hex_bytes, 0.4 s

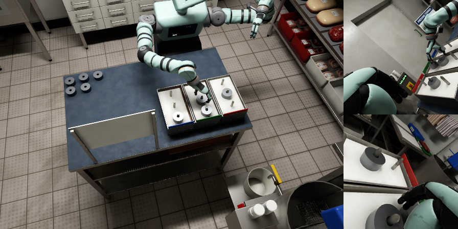R 165 1110 751, 3 100 1, 84 -2 -55, 61, tips 13 2 105, 18 76 106, 3 76 106. L 440 959 1051, -13 90 -42, 29 44 85, 24, tips 12 -21 105, 18 -57 105, 4 -57 105. Base. Camera 2075, 0 87 50, 100 0 0

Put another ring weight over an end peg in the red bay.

76B70D68B8067FF8DA3A28017EF800800800800800800800800800800800800800B4F800800800800800800800800800800800800
